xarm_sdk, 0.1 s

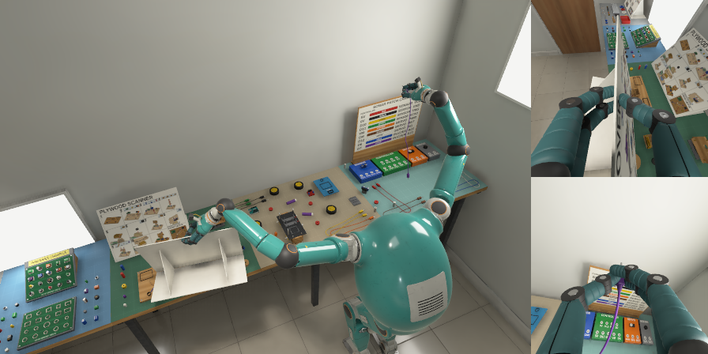R 561 -357 1466, 97 -6 -24, 3 -93 36, 0, tips 0 -7 144, 12 -5 141, -12 11 147. L 288 850 1216, 16 77 -62, 98 -19 2, 0, tips 0 6 144, 12 -11 145, -12 -5 146. Base. Camera -693 754 2305, 73 -20 -66, -33 -94 -8
right.set_servo_cartesian([561.2, -357.4, 1465.8, 123.7, -64.3, 55.2])
right.set_gripper_position(0)
right.move_thumb(0.0, -7.4, 143.5)
right.move_index(11.5, -4.6, 140.5)
right.move_middle(-11.5, 11.4, 147.3)
left.set_servo_cartesian([288.4, 849.7, 1216.1, 178.4, -51.9, 80.4])
left.set_gripper_position(0)
left.move_thumb(0.0, 6.0, 144.1)
left.move_index(11.5, -10.6, 145.1)
left.move_middle(-11.5, -5.0, 146.0)
base.move(0.0, 0.0, 0.0)

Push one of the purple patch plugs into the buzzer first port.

right.set_servo_cartesian([561.0, -357.6, 1465.7, 123.7, -64.3, 55.2])
right.move_thumb(0.0, 16.4, 129.7)
right.move_index(11.5, -15.1, 133.6)
right.move_middle(-11.5, -22.1, 126.8)
left.set_servo_cartesian([288.1, 849.3, 1217.0, 178.4, -51.9, 80.5])
left.move_thumb(0.0, -20.2, 127.9)
left.move_index(11.5, 6.5, 137.0)
left.move_middle(-11.5, 25.8, 124.3)
base.move(0.0, -0.1, 0.0)
